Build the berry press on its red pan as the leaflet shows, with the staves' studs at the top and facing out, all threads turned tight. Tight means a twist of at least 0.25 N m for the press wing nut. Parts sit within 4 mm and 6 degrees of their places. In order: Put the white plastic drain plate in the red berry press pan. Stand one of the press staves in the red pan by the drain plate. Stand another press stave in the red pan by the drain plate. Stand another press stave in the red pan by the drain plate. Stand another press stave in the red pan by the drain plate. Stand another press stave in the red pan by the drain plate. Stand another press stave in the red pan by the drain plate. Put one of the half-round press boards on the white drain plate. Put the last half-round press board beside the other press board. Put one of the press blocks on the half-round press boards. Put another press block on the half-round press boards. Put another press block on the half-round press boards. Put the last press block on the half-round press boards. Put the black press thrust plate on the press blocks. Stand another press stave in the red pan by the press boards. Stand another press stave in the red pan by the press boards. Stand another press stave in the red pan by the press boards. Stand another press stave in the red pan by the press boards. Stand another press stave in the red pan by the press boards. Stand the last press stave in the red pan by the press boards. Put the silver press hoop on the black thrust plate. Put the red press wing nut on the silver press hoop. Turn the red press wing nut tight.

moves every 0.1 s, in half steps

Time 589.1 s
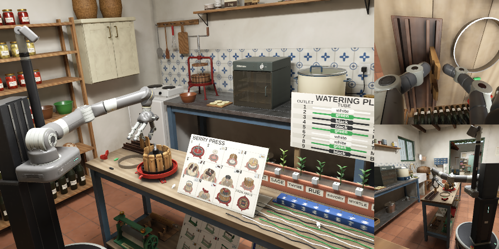C517 R424667736491599490435487426021t500476675i530625657m500521678r470625657e337617718

Rt500504500m500496500
hold
hold
Rt500504500m500496500
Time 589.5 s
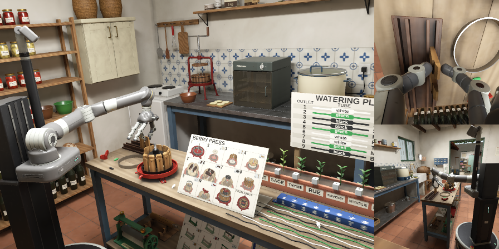C517 R424667736491599490435487426014t500480675i530625657m500518678r470625657e337617718

Rt500504500m500496500
Rm500496500
Rt500504500m500496500
Rt500499500m500501500
Rt500508497i500497503m500487494r500497502
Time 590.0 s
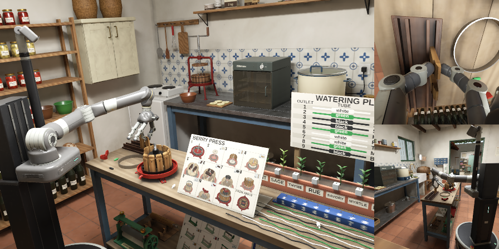C517 R424667736491599490435487426008t500483676i530625657m500515678r470625657e337617718

Rt500517492i500493506m500473486r500494505
Rt500524488i500493506m500464479r500493506
Ri500492506m500466480r500492506
R498500499503500497500t500523489i500492506r500492506
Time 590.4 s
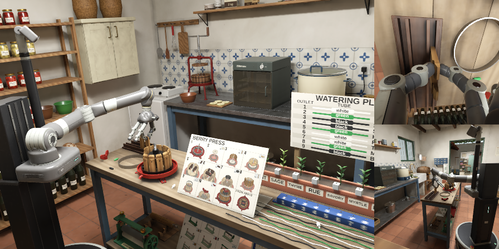C517 R424667736491599490435487426002t500486674i530617663m500511676r470618663e337617718

R499498497510500493500t500522489i500492506r500492506
R499494497510500491500i500492505r500492505
R501488498i500492505r500492505
R500482500i500492505r500492505
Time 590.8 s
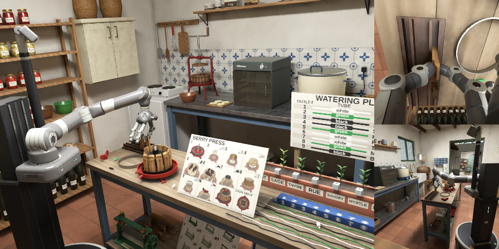C517 R424666736496600496434494425001t500486674i530607670m500511676r470607670e333618719

R500480500i500492505r500492505
R498480499r500492504
R500480500
R498478495500496500500
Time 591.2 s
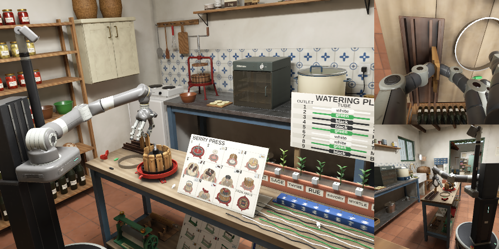C517 R424662736496600496434494425001t500486674i530600675m500511676r470598675e333614718

R495472482500488500500r500496501
R488474468500478500500
R483484453497468501500e471474502
R480490436497452501500e466470502
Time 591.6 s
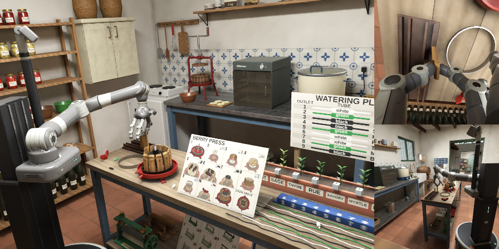C517 R422657731496600496444494417001t500486674i530599675m500511676r470594676e329608719

R474490414497434501500
R470488399497422501500
R473488394496418500500
R481490395494416499500
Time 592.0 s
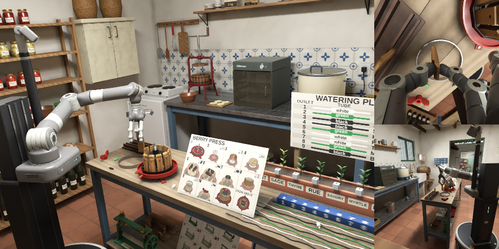C517 R416655708500600493501493400001t500486674i530599675m500511676r470594676e318595718

R487490400494414499500e472432479
R495488404496416500500e483432475
R499488408496416498500
R505490410496414498500
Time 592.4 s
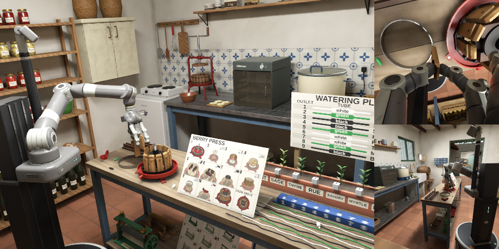C517 R415653687506600493562491422001t500486674i530599675m500511676r470594676e314578711

R509488414495416496500
R519488419497416497500e519416443
R525488424497416497500e532416433
R530488428497420497500e538418425
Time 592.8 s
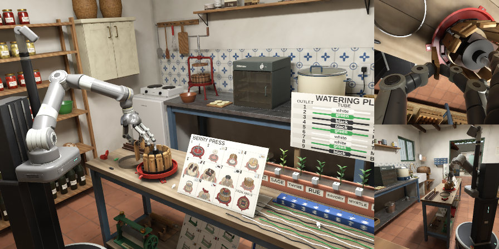C517 R418651669511599497597489477001t500486674i530599675m500511676r470594676e318558698

R530490437499426497500e541428422
R528494451500438496500
R524500465499454497500
R514510478499472497500
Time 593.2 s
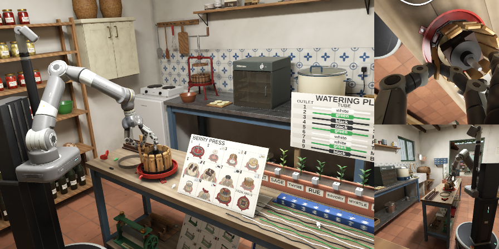C517 R424650658513599503596487525001t500486674i530599675m500511676r470594676e327545682

R509526489499484497500
R502528495
R502514496
R500502500500500500500
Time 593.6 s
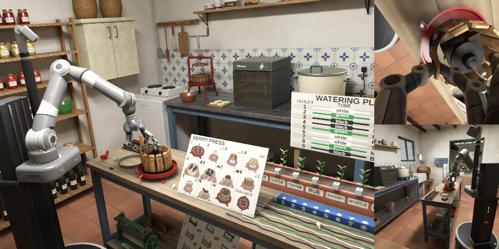C517 R425655656513599504594486532001t500486674i530599675m500511676r470594676e330545681

hold
hold
R498508499
R497518501
R499520502
